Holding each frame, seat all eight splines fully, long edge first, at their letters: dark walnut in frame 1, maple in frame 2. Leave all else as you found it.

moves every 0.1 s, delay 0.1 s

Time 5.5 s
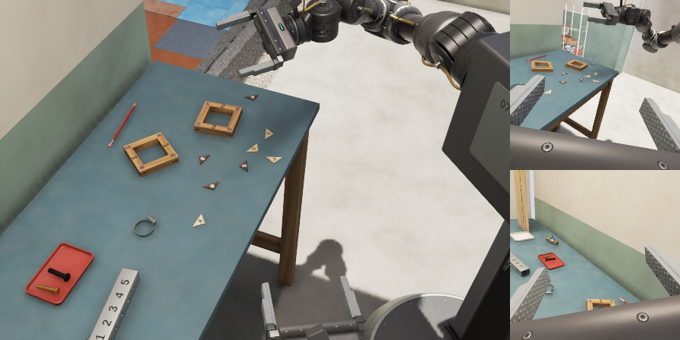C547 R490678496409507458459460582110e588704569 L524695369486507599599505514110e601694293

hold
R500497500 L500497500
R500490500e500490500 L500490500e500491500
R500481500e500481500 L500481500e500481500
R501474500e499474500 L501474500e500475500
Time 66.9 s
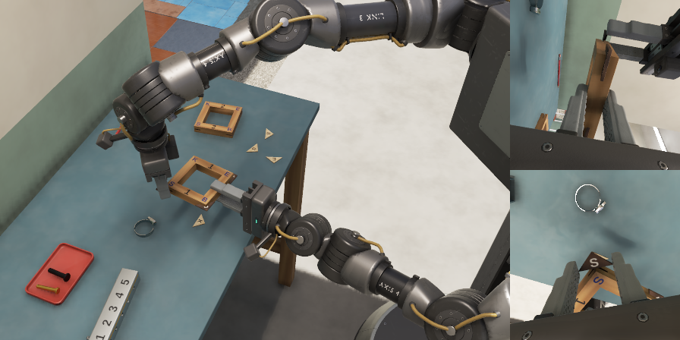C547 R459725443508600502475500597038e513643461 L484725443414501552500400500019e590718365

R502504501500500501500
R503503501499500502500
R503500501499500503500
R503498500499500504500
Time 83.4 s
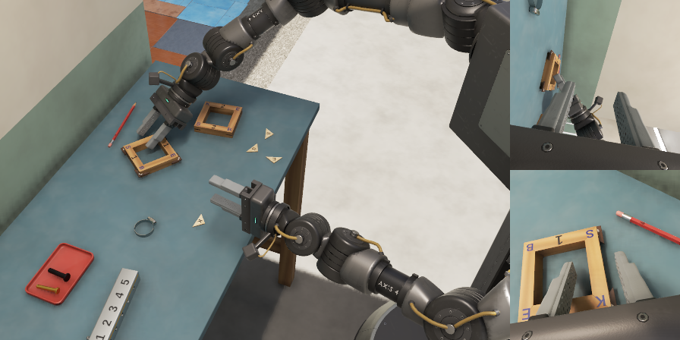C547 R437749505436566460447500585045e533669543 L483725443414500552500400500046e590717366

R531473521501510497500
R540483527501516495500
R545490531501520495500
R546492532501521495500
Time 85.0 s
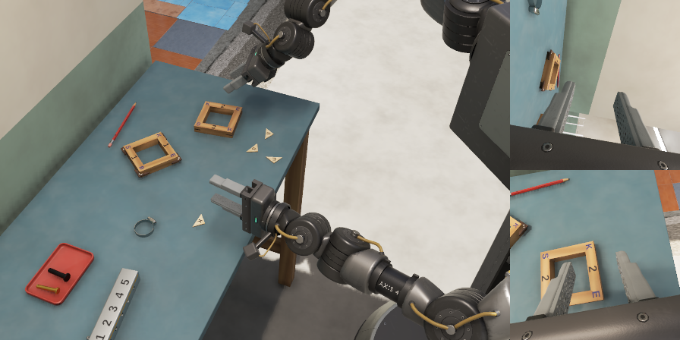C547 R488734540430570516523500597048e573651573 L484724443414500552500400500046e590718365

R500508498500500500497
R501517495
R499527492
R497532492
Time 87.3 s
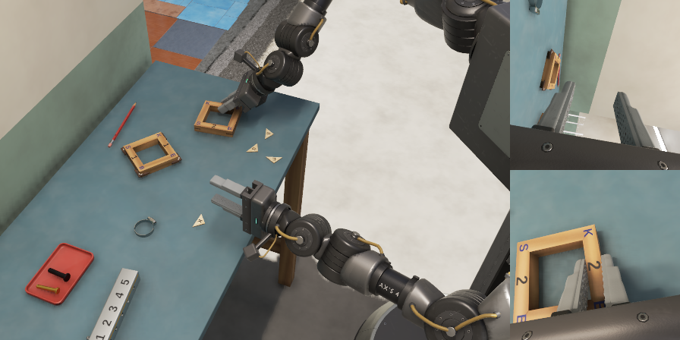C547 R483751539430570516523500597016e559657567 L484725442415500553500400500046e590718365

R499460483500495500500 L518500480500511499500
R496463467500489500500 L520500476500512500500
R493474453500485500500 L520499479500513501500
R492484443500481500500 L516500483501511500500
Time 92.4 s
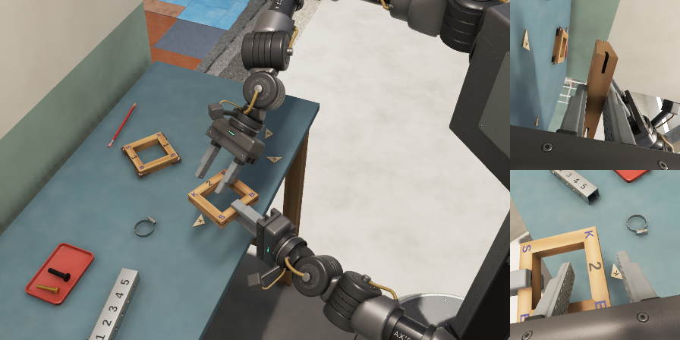C547 R482722444450570450430500571050e528654539 L495725431430500571499400500019e593717342

R505462506500504495500e500473501 L504500498
R502473506500511486500 L510500495
R497490503501519478500 L519500492
R492506501501524473500 L527500488
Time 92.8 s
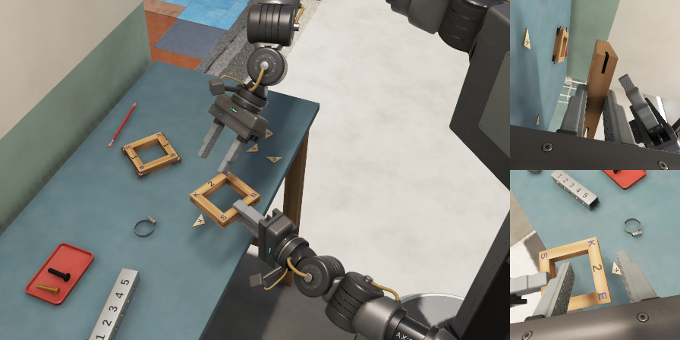C547 R483710446452574452434505575050e528645539 L497725430430500571499400500019e594718341

R490517499503527472500 L532500486
R490521499504529473500 L533500486
R491520499506530475500 L529499489
R491520500507531476500 L523500491500501501500
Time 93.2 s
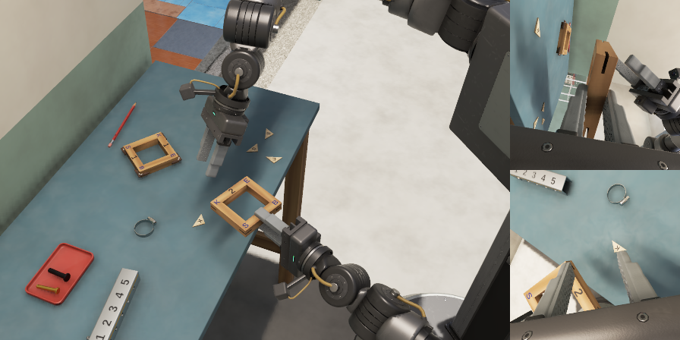C547 R480714446468589469469521593050e520641525 L508725425430501571499400500019e603722332

R491521500508532478500e482498448 L514500494
R491524500510532480500e485494446 L506500497
R492529500510528484500e488495446 L502499500
R493536500509523488500e491505451
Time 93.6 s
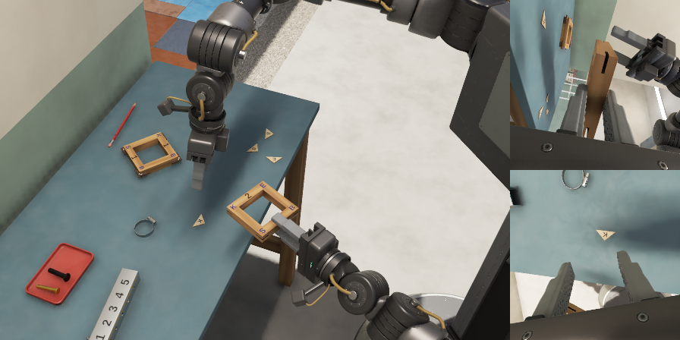C547 R476723446489599488516514598050e513640506 L515725423430500572500400500019e608723328

R495541501507516492500e493520463
R498541501505509496500e495526477
R499536501e497523487
R500529501501501500500
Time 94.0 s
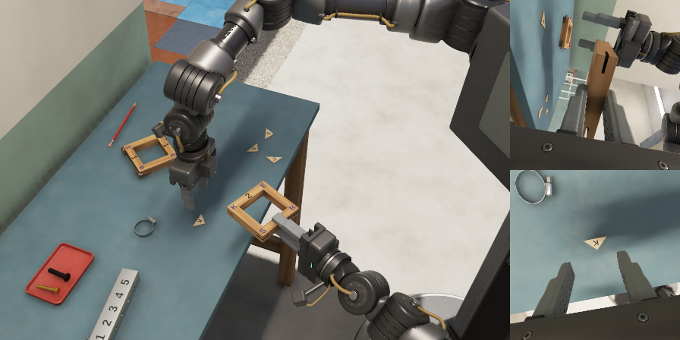C547 R474738446500600499540500592050e510645490 L515724423430500572500400500019e608723328

R500518500
hold
hold
hold
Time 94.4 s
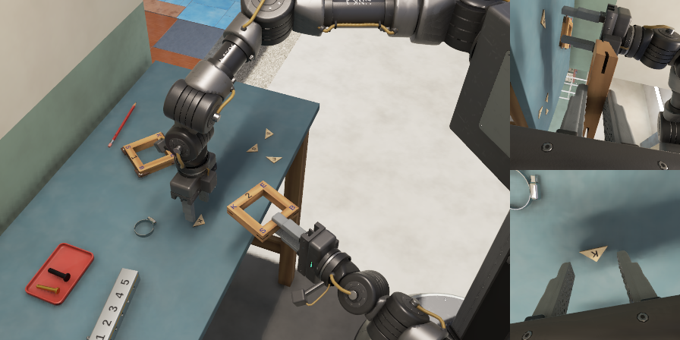C547 R474746446500600501541499591050e510650488 L515725423430500572500400500019e608723328

hold
hold
R500508499
R501516499
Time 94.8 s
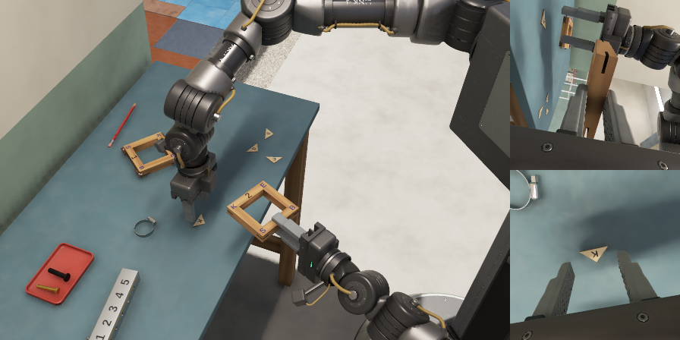C547 R474746446500600500541500591050e510650488 L515725423430500572500400500019e608723328

R501523499
R500522500
R501518500
R500511500
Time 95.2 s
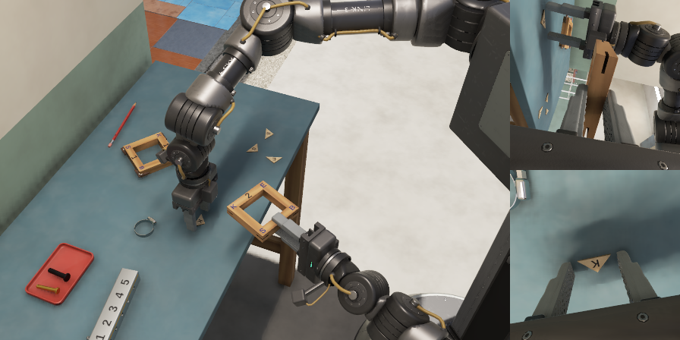C547 R474754446500600500541500591050e510655486 L515725423430500572500400500019e608723328

R501506500
hold
hold
hold
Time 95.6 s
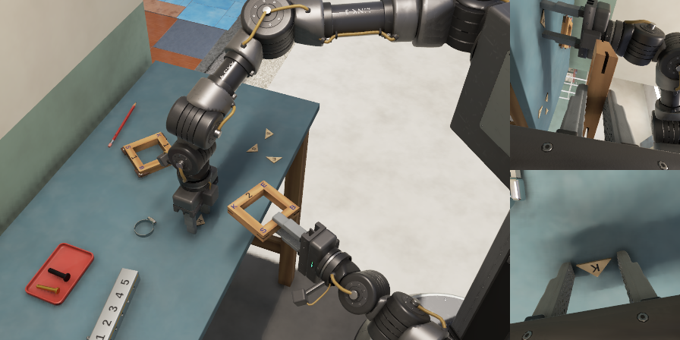C547 R474756446500600500541500591050e510657486 L515724423430500572500400500019e608723328

R500502500500500500460
R500502500500500500460
R500502500500500500460
R501502500500500499490
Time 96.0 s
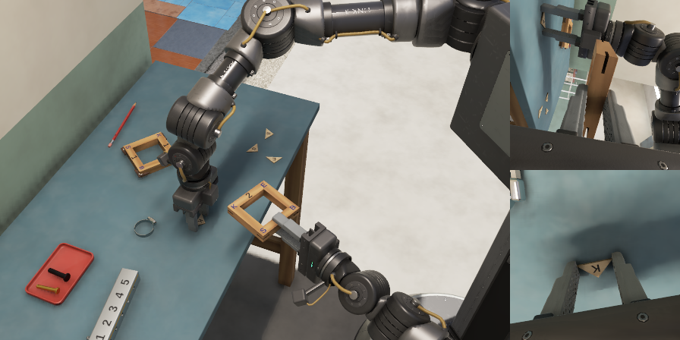C547 R474756446500600500541500591039e510657486 L515724423430500572500400500019e608723328

R500497499500502500490
R500488499500506500490
R500472499500512500500
R501457500500517500500
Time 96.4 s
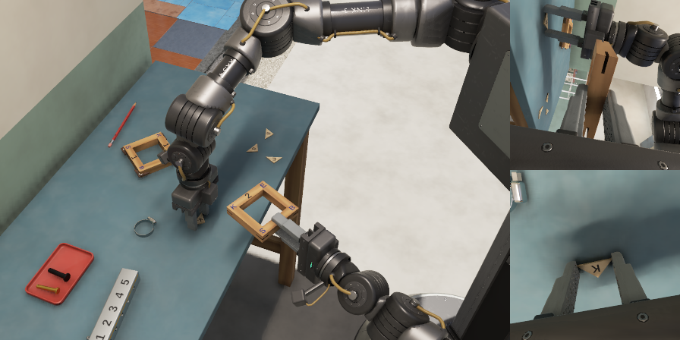C547 R474753446500600500546500589038e510656487 L515725423430500572500400500019e608723328

R501447501500522500500e500467511
R500441501500526500500e502459508
R498441503500533499500e503457503
R497446505501541498500e505458500
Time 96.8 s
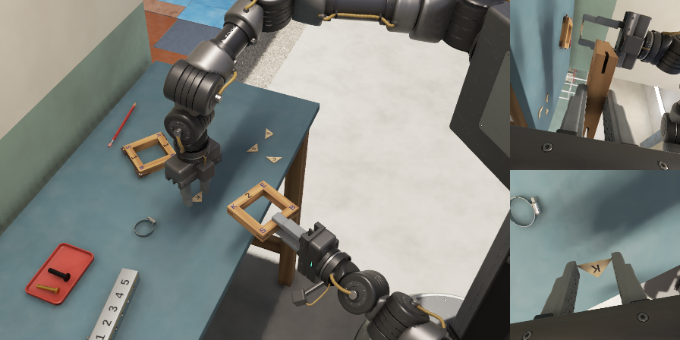C547 R474733446499600499571501571038e510644491 L515725423430500572500400500019e608723328

R495455507501548498500e505465498
R494469510501552498500e504476498
R493480512501553498500e503485500 L497500504
R493488512501553498500e502491501 L493500511
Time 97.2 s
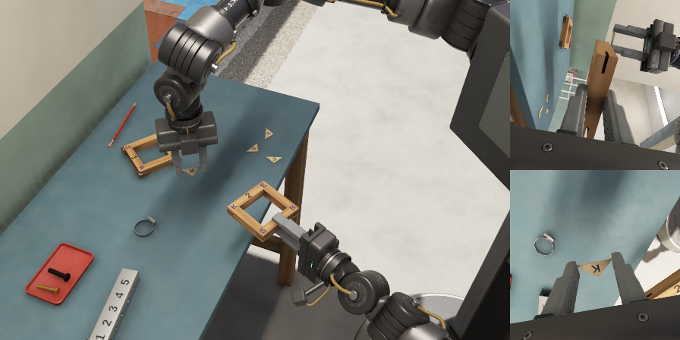C547 R472717449502600500599498513038e512631491 L515724423430500572500400500019e608723328

R492491512501552498500e501494499 L486500521
R492491512502552498500e501495498 L480500530
R492490512503552498500e502494497 L474499539
R493491512503553498500e501497498 L470499545
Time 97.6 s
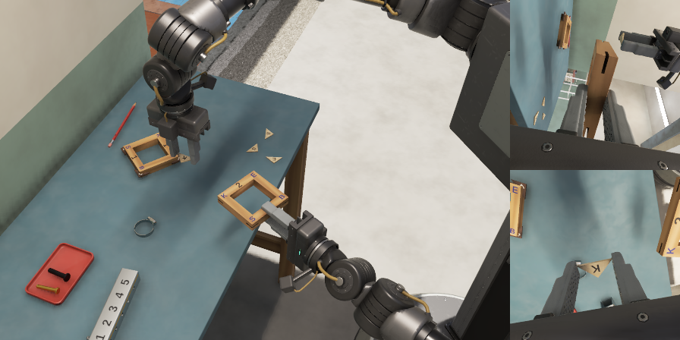C547 R469713454505600500583496445038e513628491 L509725432430500572500400500019e603723335

R493491512503552498500e501496497 L469499546
R492492512503552498500e500497495 L472500543
R494500511503545498500e499500495 L477500534
R498514508503535499500 L484499524
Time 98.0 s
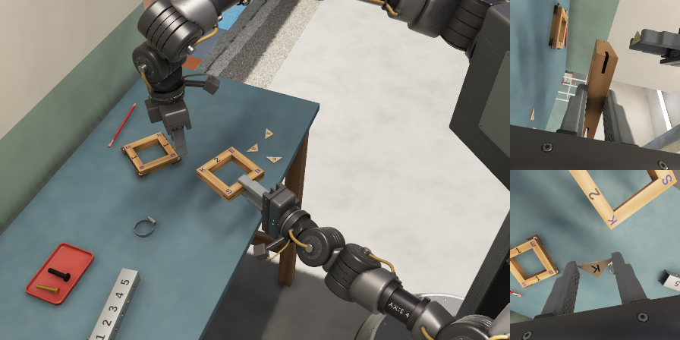C547 R466710459507600500528498404038e513626489 L497725449430500572500400500019e592719354

R501525505502523500500 L490499515
R502529502501512500500 L495500507
R503527500
R504524499
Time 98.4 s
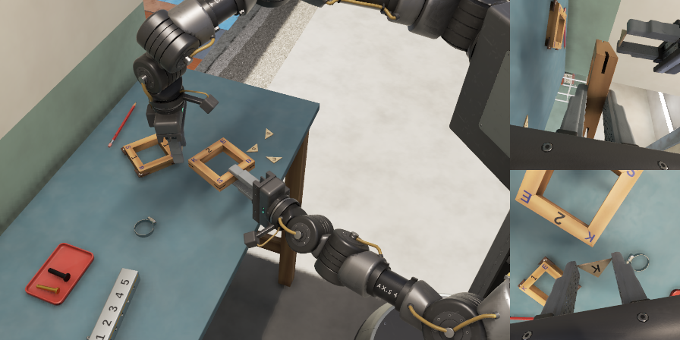C547 R466719461508600500500500400038e512631491 L493725455430500572500400500019e588716363

R503517499
hold
hold
hold
